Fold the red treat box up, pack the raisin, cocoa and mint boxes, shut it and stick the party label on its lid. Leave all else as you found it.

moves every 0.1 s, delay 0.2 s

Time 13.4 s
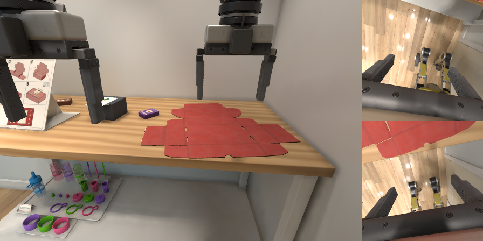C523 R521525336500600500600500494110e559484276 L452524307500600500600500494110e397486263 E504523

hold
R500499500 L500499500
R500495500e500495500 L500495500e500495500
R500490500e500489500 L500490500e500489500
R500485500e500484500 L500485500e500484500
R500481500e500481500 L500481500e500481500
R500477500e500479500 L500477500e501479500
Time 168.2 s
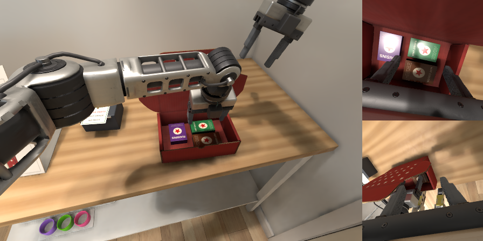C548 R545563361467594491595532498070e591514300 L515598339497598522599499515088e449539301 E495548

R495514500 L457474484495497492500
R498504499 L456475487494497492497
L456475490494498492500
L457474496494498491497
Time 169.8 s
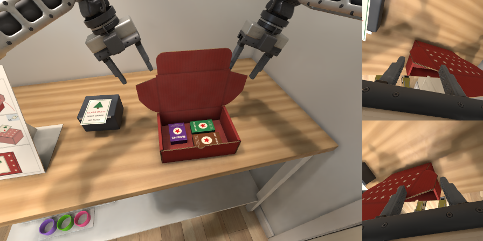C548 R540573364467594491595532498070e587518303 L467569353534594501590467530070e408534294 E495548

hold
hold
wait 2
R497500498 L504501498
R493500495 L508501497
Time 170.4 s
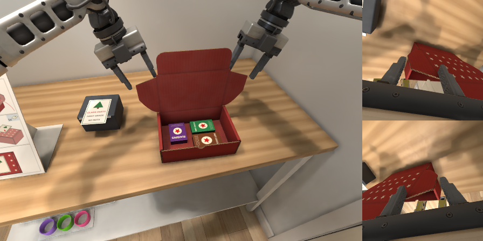C548 R540573364467594491595532498070e587518303 L468573353533594501590468530067e410536294 E495548

R492500496 L510500498
R493500498 L508499500
R494500498499502500500 L506500500499498499500
R494500497498505500496 L506500499498495499496
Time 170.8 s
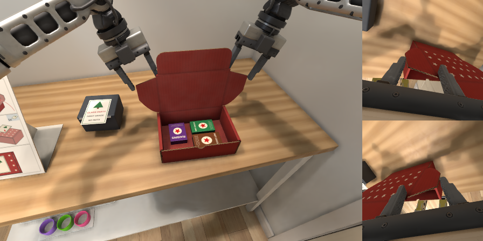C548 R538573363468594491595532498070e587518303 L471573352533594501590468530067e411536295 E495548

R495500495495510500500 L506501496496490498500
R494500494493515501496e501497499 L508500494494486497496
R494500493492515502500e501496499 L508500494493485496500
R492500493493514502496 L509500495493486496496
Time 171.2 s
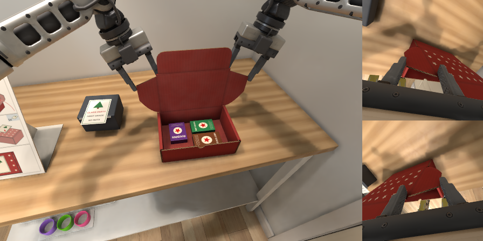C548 R538574362469595491595530489068e587518303 L472573352532595501587470539065e411536295 E495548

R492500494493513502500 L509500495493487496500
R492500493493513502500 L510500495494487496496
R492500493492514502500 L510500495494486496500
R491501493492514501496 L510500495493485496500
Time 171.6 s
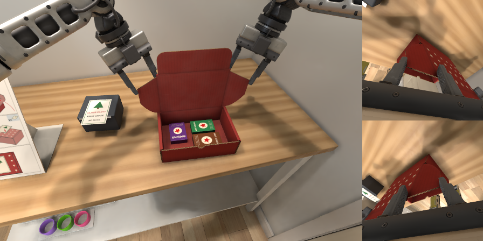C548 R538574359468594488589526463065e589516302 L472574349534594497574475562061e410537294 E495548

R491501494492514501500 L510501495493486496496
R492501494492514500500 L510501495493486496500
R492501494492514500500 L510501495493485497500
R491502494493514500500 L511501495493485497500
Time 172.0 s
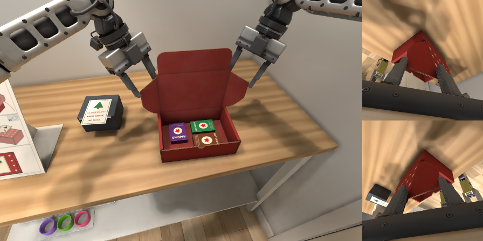C548 R538575357466593485579520442064e589516301 L473575347536593496558481579060e409538294 E495548

R491502494493515501500 L511502495494486497496
R491502494493515501506 L511502496494486497500
R491502495494514500500 L511502497495486498500
R491502495495514499500 L511501497496485499496
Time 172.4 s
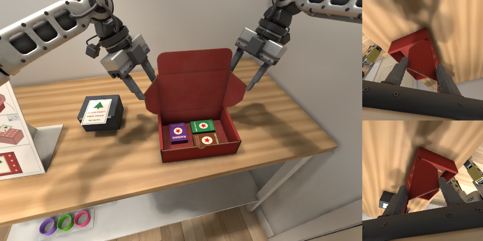C548 R537575355463592484563512423064e591516301 L474575346539592495538489592057e408539294 E495548

R491502495496515498500e501493498 L511502497496485499500
R492502495496515498500 L512502498497485500500
R492502496497515498500 L511502498498485500500
R492502496498515498506 L511501499498485501500
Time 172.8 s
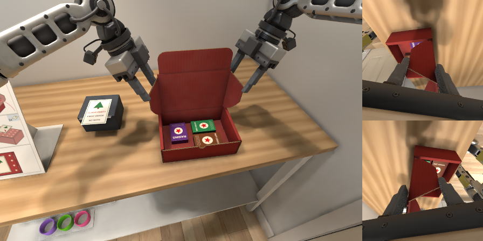C548 R535576354463592488544506410063e592514299 L476576345539592498515495599054e407539293 E495548

R492502497498515498500 L510502499498485501500
R492502497498515498500 L510501500499485501500
R492501498499515498506 L509501500499485501500
R493500499500516499500 L508500500499485501500
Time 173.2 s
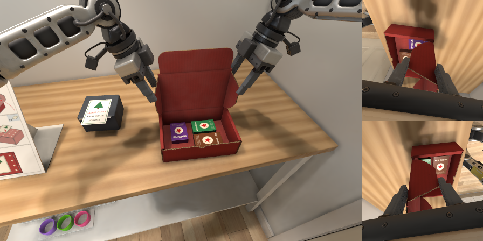C548 R533576353465593494521502402062e593511298 L478576344535594505491498600053e407538293 E495548

R494500500501516499506 L508500500500485500500
R495500499502514499500e501490496 L508501499501486500500
R497502494507508500500 L506502494507492501500
R499504489513503502500 L506504488513498501500
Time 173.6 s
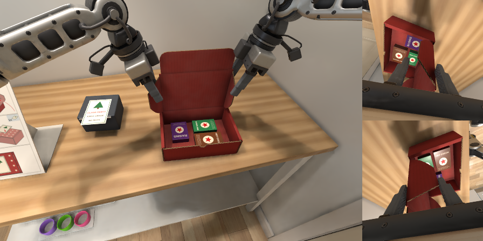C548 R532577352467594501500501400061e594509297 L480576345531595511470498595053e408537293 E495548

R500506485516500503500 L505506485515500501500
R501507485516500503500e524509480 L504507485516501501500
R502508487516500502500e524516481 L502509486516501502500
R502508487515500502500e522519482 L502509486516501502500
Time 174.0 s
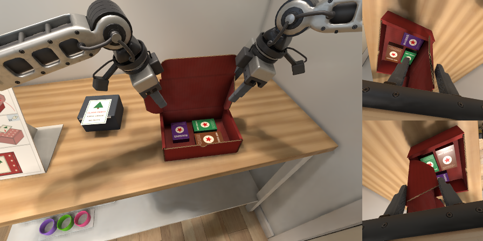C548 R531578348465592519492517402061e600507290 L482578341527592529463483591053e404538291 E495548

R501509488515500503500e519519483 L502510487515500502500
R501510488516500503500e517522483 L502511488515500502500
R502512489516499503500e517523482 L502512489515500503500
R502513490515499502500 L502512489515500503500
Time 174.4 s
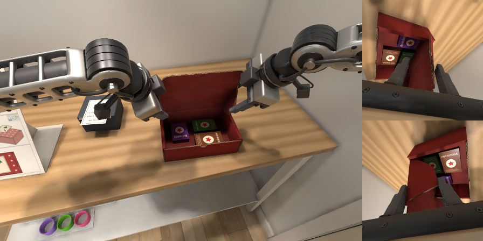C548 R532582342462582543490543410061e612517280 L483582334524582553464457583053e399542288 E495548

R502516490515500502500 L502514490515501503500
R502520490514500502506 L502517490513501503500
R502520492508500501506 L502516491506501502500
R502520494501500499506 L503514494
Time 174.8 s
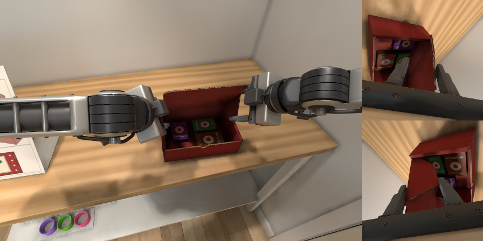C548 R532583339459569560489561422064e616523276 L483584332521568571466438570055e400547287 E495548

L502514496496501501506
R501519496
hold
hold
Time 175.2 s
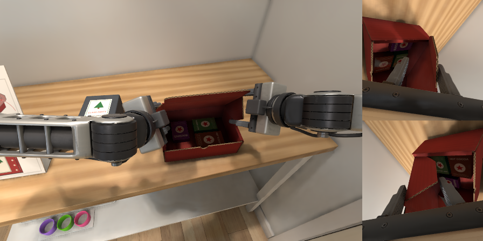C548 R533584338457561567488570429066e618527273 L483585330521561577466431564055e400550286 E495548

hold
hold
hold
hold
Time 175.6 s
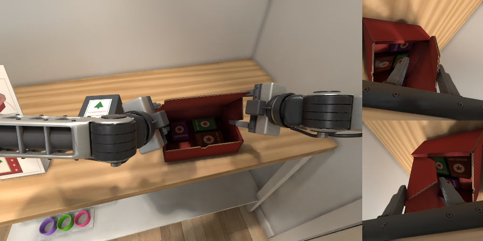C548 R533584338457561566488569429065e618527273 L483585330521561576466432565055e400550286 E495548

hold
R501513497497500499506
hold
R501510498497500499506
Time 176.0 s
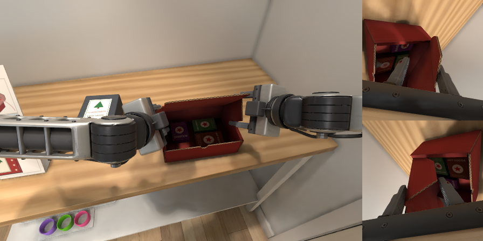C548 R533585337458562566488568428064e618527273 L483586330521562575466432565054e400550285 E495548

hold
R501507499499500499506
hold
R501503500499500499506
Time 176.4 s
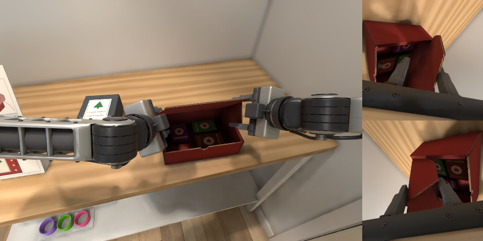C548 R533587337458563565488567427056e618528273 L484588329521564574467433567052e400550285 E495548

R500503501
hold
hold
hold
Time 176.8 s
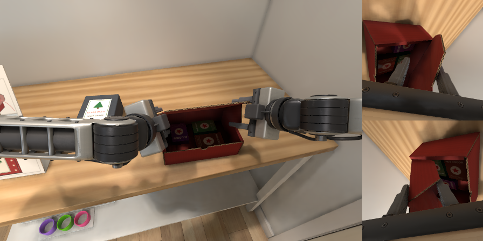C548 R532587336458564564488567426053e618528273 L484588329521564574467433567052e400550286 E495548

hold
hold
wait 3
R501505498500500499519
R502507496500499499500
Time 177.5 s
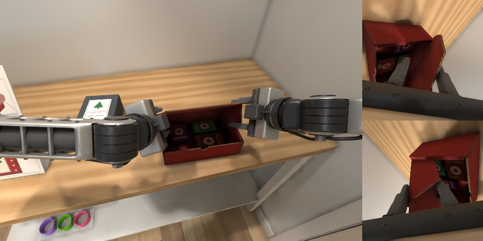C548 R532587336458564564488567426053e617528273 L484588329521564574467433567052e400550286 E495548

R505505497500494495500e503502494
R507504498500489491500e504500493
R508502500501486490500
R507501501501486491496
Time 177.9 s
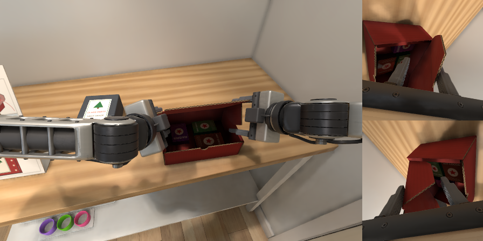C548 R534589335457566562496567426072e619528271 L484588329521564574467433567052e400550286 E495548

R504499502501492495500
R501498503500497498500
hold
hold
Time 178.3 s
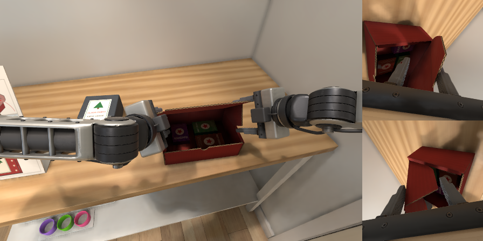C548 R536589335455569556515568428068e619526270 L484588329521564574467433567052e400550285 E495548

hold
R500500500500500500496
hold
R500500500500500500496
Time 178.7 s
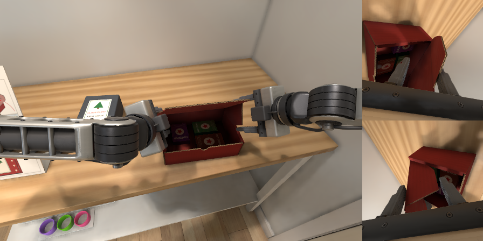C548 R536589336455570556515567428067e619526270 L484588329521564574467433567052e400550285 E495548

hold
R500501500500500500496
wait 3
R500498502497501499500 L498498502497499500497
R500495504493501499500 L495496504494499501500
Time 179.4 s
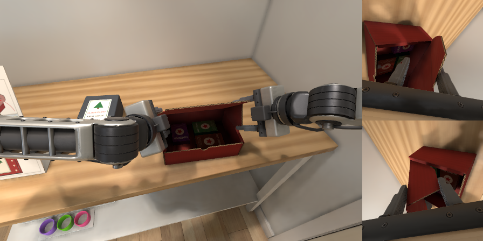C548 R536589336455570556515568428061e619526271 L484588329521564574467433567052e400550285 E495548

R499492507489501499500 L491493507489499501500
R499490509486502499500 L490490509485499500496
R498489511484504499500 L489488512482499500500
R497489512484505499500 L488489513481499500496
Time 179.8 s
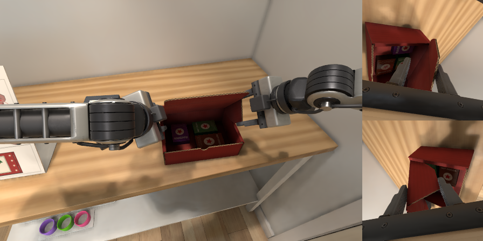C548 R535586338457579544515554417061e616521276 L480585332519575564466444576045e398545286 E495548

R497490512484506499500 L489490513481499499500
R497490512484507499500 L490491513481499499500
R496491513484507499500 L490493514482500500500
R496492513485507499500 L490494514483500500496
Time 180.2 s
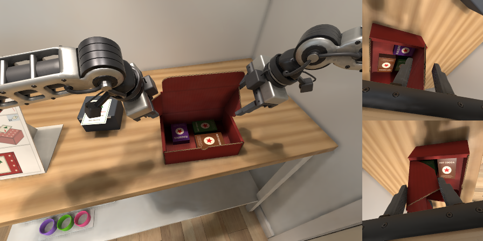C548 R534582343461588528510534406061e611517282 L476581337519588544465465587041e398539287 E495548

R496492512486507499500 L491496512484500499500
R497494510488506498500 L493497511486500499500
R497496508491504499506 L495499508489500500500
R499498505494502499500 L497499506493500500500
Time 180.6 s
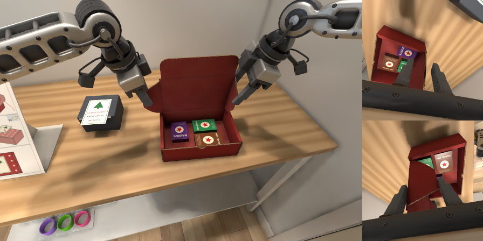C548 R532578348466594509500509400061e600513292 L472579343520596518465490593037e403535291 E495548

R499498503 L498499503497500500500
R500499501499501500500
L500500500
hold
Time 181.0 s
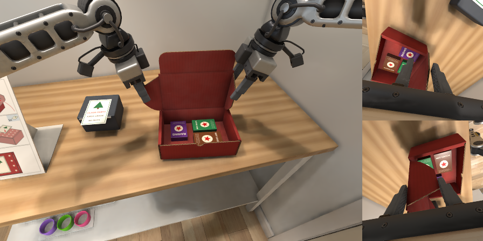C548 R532578350467594504498504400060e598513295 L471578344521597511465497593037e405535292 E495548

hold
hold
L501501505501497500500
L502502510501494499496
L503502511501494499500
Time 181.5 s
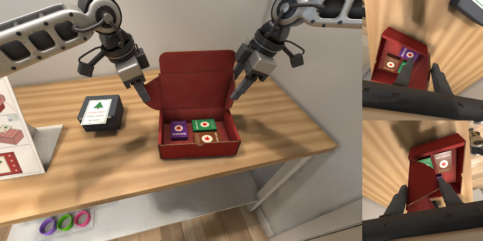C548 R532578350466594504498503400060e598513295 L471578345520597512463496593037e405535292 E495548

L502501509501495499500
L501501505501497500497
hold
L500500500500500500500
